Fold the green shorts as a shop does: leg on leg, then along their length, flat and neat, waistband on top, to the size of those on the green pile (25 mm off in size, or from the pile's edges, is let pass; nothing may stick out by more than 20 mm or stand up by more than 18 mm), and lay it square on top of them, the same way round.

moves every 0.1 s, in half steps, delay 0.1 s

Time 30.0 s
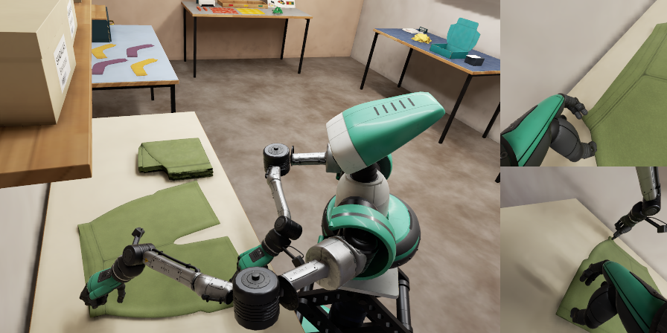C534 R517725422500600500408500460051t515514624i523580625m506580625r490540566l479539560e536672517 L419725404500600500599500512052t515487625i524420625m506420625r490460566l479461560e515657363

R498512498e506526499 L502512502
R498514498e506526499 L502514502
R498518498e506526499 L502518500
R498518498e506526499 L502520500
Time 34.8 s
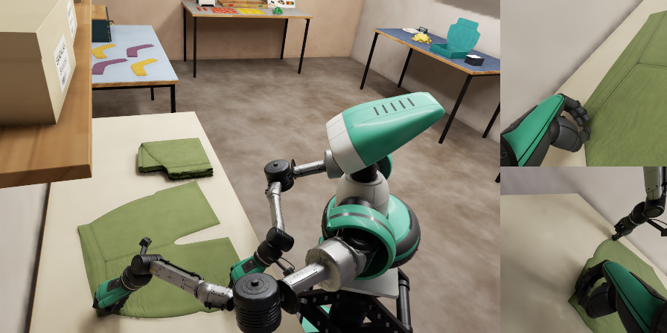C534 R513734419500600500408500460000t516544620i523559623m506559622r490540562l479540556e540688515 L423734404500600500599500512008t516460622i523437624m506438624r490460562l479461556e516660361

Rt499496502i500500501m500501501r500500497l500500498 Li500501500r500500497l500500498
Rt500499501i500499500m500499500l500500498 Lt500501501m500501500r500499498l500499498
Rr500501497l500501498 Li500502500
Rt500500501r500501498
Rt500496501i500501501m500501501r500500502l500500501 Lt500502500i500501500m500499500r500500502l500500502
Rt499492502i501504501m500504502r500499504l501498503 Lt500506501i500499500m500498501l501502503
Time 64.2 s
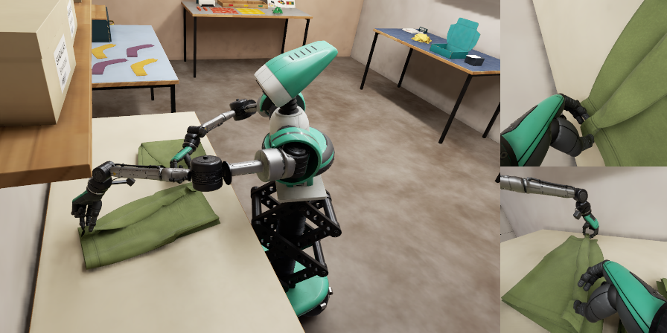C534 R449722545530573439416490446025t515527625i523567626m506567626r490541565l478539560e501693658 L380725473496582443568461439026t515474625i523433625m507433625r490460566l479461559e478661473

R501500502t500499500i500501500m500501500 L500500502t500501500i500499500m500498500
R504502501t500494500i500506500m500506500 L500500502502502500500t500506500i500495500m500495500
L498500501i500496500
R502500500502500500500 L500500500502500500500t500504500
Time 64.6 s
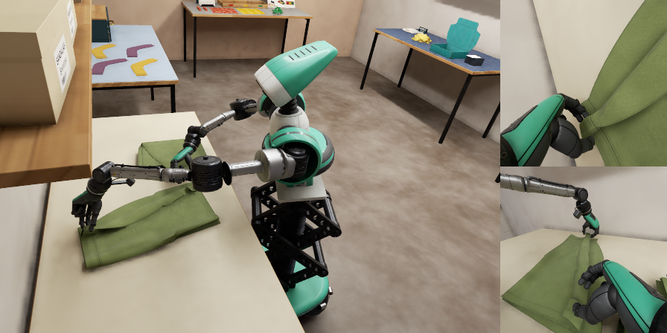C534 R450723545530574440416490446033t515523625i523571626m506571626r490540566l478539560e501693659 L380726473495582444568462437034t515478625i523429626m507428625r490460566l479461559e478662473

hold
L500498500
hold
hold
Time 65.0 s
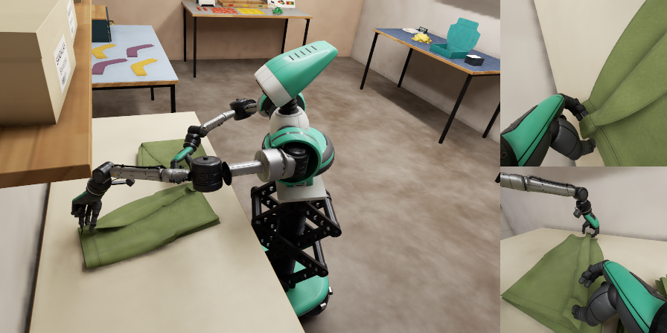C534 R450723545530575440416491446041t514519625i523575626m506575626r490540566l478539560e501693659 L379726473494583444568462437041t515481625i523425626m507425626r490460566l479461559e478662473

R499496494501498502500t501498500i500501500m500501500 L500498498503502503500m500499500
R499494487505498505500 L500496498505504503500t500501500i500499500
R500492484509498506500t500495500i500504500m500505500 L501496496507504504500
R498490481511498507500t500499500i500502500m500502500 L501496496507504504500t500502500i500498500m500498500
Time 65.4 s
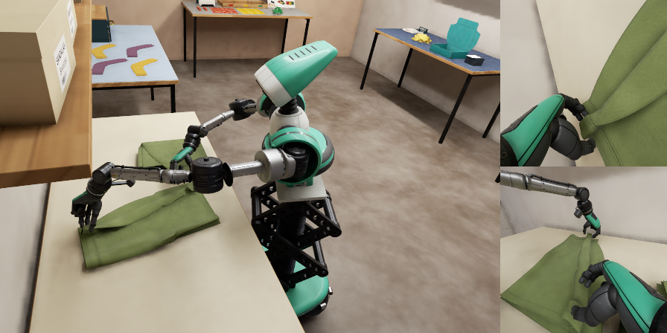C534 R450722544529577443417490445043t515517625i523576626m506576626r490540566l478539560e500693658 L379725473492584447567465435042t515482625i523425626m507424626r490460566l479461559e479662471

R497490477512496509500t500494500i500506500m500506500 L503498497510504502500
R498492475512496511500t500499500i500502500m500501500 L503498495512504503500t500502500i500498500
R498494473514496511500t500493500i500507500m500506500 L501498494513506505500i500499500
R499494471516496510500t500498500i500501500m500501500 L501496494513508505500t500502500i500498500m500498500
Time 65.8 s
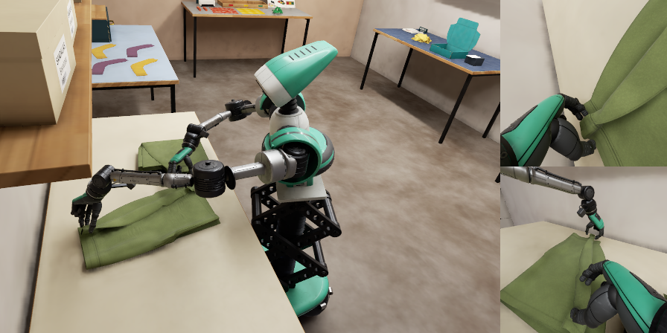C534 R449721539525583451419490442052t515513625i524580626m506581626r490540566l478539560e495692653 L379725473488588454566472430046t515484625i524423626m507423626r490460566l479461559e481662468

R497494469518496512500t500493500i500506500m500507500 L503498495513508505500i500499500
R496496466518494512500t500498500i500502500m500502500 L503498495515506506500t500502500i500498500
R496498462520494513500t500493500i500507500m500507500 L503496495515506508500m500499500e514502476
R495500458522494513500t500497500i500503500m500503500 L503498495515508508500t501502500i500498500m500498500
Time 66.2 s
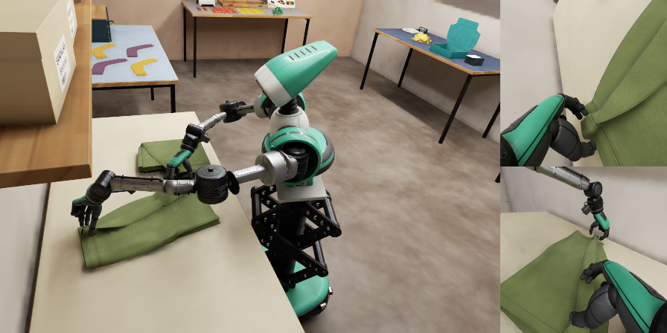C534 R448720532519591463422491438063t515508625i524585626m506586626r490540566l478539560e488691646 L380725472482592464563482424050t514485625i524421626m507421626r490460566l479461559e483664463

R496506454523494516500t500492500i500508500m500508500 L504498493517508508500
R497508452523494516500t500497500i500503500m500503500 L505500495517508506500t500502500i500498500m500498500
R496510456522494513500t500492500i500508500m500508500 L505500495517510506500t500502500
R496512462520494513500t500496499i500504499m500504499 L505502497517510508500t500502500i500498500m500498500
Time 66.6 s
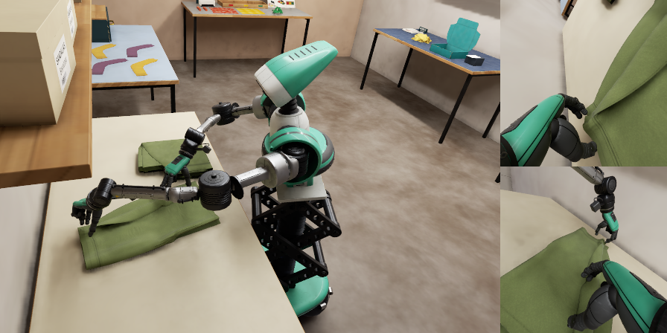C534 R446722524511597478426493433075t515502625i524592626m506592626r490540566l478539560e481688633 L380724471476594475559493420053t515487625i524419626m507419626r490460566l479461559e486666458

R497514470516494510500t500493499i500507499m500507499 L505502495517508508500t500502500
R499512479513496507500t500496500i500504500 L505500497517508508500t500502500i500498500m500498500
R498514489511498507500t500496500i500504500m500504500 L507502497517508506500
R497514493507496506500i500501500m500501500 L507502497515508506500t500502500i500498500m499498500
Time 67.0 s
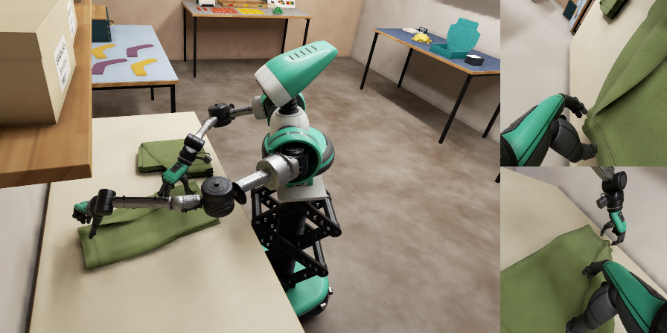C534 R445725518504600492429497430091t515494624i524600625m507599625r490540566l478539560e477686623 L381725471469595490553509416058t515489625i524417626m507417626r490460566l479461559e488669456

R499514494505496503500m500501500 L506504499513508507500
R499514496503498503500 L504504499513508507500
R499514498503498503500 L504502499513506507500m500499500
R500512498t500499500i500501500m500501500 L504502501511506505500t500501500i500499500
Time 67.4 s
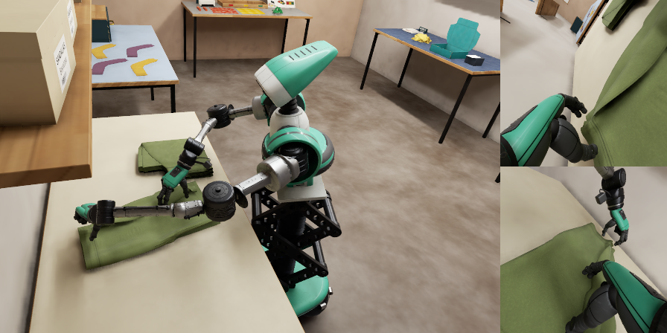C534 R445728517502600496431498428092t515493624i524600625m507600625r490540566l478539560e477686620 L382726471464593502547520414060t515491625i524416626m506415626r490460566l479461559e490673455

R502510499 L504502499509506504500
R500510498 L504502499507504504500
R500506500 L504500499506502501500
L502500500
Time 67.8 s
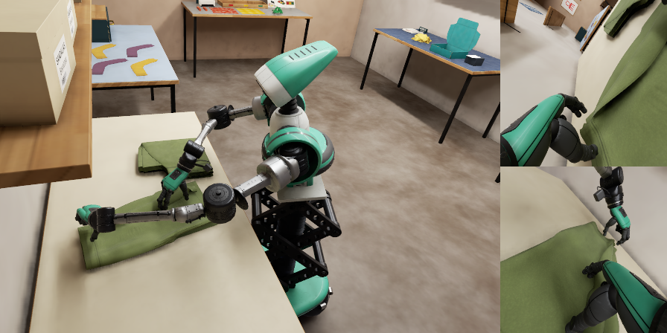C534 R445731516502600496431498428094t515492624i524601625m507601625r490540566l478539560e477687620 L382726471462592509543527414062t515491625i524415626m506415626r490460566l479461559e490675455

R500498500502500500500
R500498500
hold
hold
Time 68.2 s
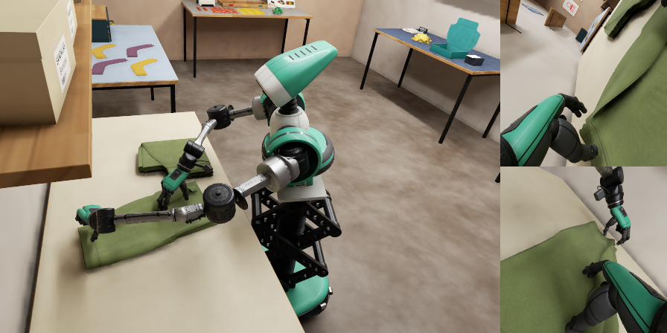C534 R445731517501600497431499427094t515492624i524601625m507601625r490540566l478539560e477686619 L382726471462592510543527414062t515491625i524415626m506415626r490460566l479461559e490676456

R500500502 L505500505
R499500504 L510500511500500498500
R499500506 L513502513501500496500
R498500508 L513502513
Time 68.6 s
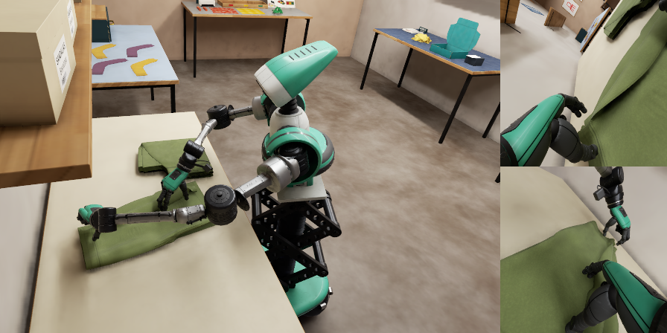C534 R444731517501600497431499427094t515492624i524601625m507601625r490540566l478539560e477687620 L384726473463592510544527414062t515491625i524415626m506415626r490460566l479461559e491676454

R496502509 L515502516503500497500
R496502509 L514502520503500497500
R495502511 L514502520501500496500e509492488
R495500511 L513502522501500496500
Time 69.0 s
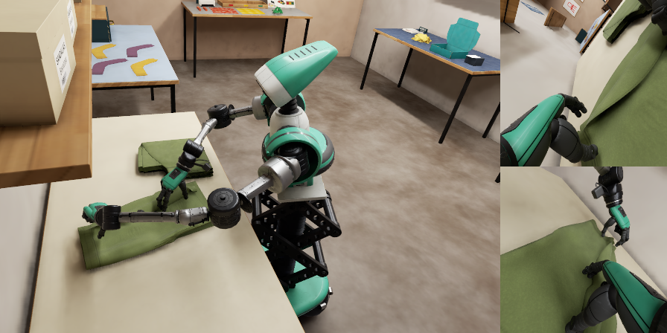C534 R444731519501600497431499428094t515492624i524601625m507601625r490540566l478539560e477687621 L387727477465593511544527415062t515491625i524415626m506415626r490460566l479461559e494676451

R495500511 L510498521503500497500
R493500513 L507500522
R490500516 L505500524
R490498516 L503500521
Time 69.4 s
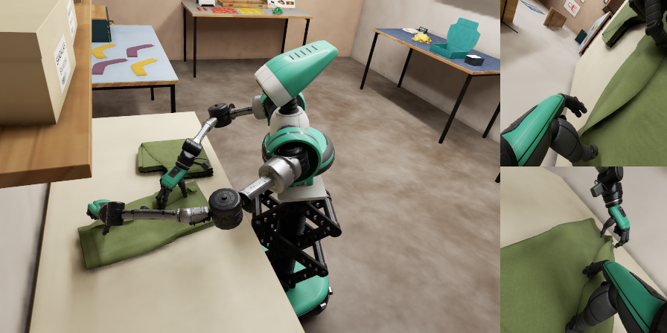C534 R442732522501600497431499427094t515492624i524601625m507601625r490540566l478539560e477686623 L389727481467594513545527415062t515491625i524415626m506415626r490460566l479461559e495675450

R492498517 L499500522
R490500518500502500500 L494498525
R489500522 L491498529
R489500522500502500500 L489498530
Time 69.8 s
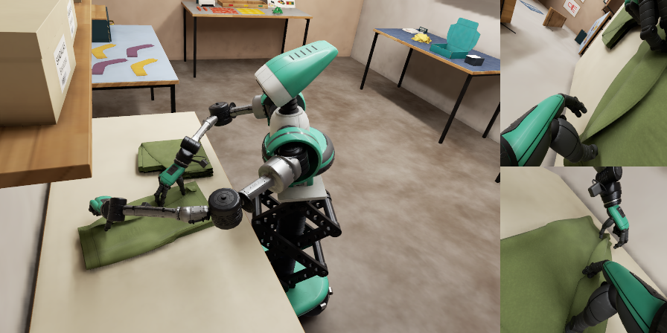C534 R440732525501600497431499428094t515492624i524601625m507601625r490540566l478539560e478686626 L388728487467594513545527415062t515491625i524415626m506415626r490460566l479461559e495675450

R487500522500502500500 L487500530
R487500520500504500500 L485498529
R487498520 L485498527
R489498520500502500500 L486498525
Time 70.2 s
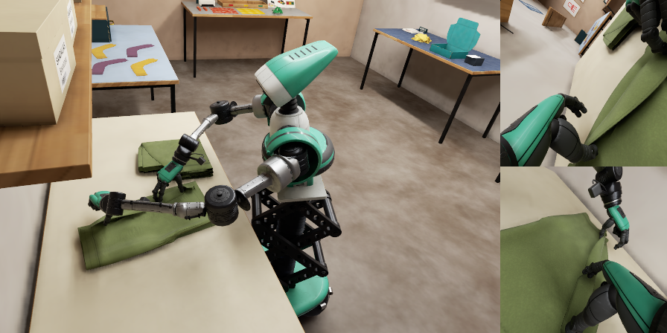C534 R437732530501600497429499429094t515492624i524601625m507601625r490540566l478539560e479685630 L385727493467594513545527415062t515492625i524415626m506415626r490460566l479461559e492676454

R489500520500502500500 L486500525
R490500518500504500500 L486500524
R490498518500504500500 L485498521
R492498517500504500500 L485496521501500502500
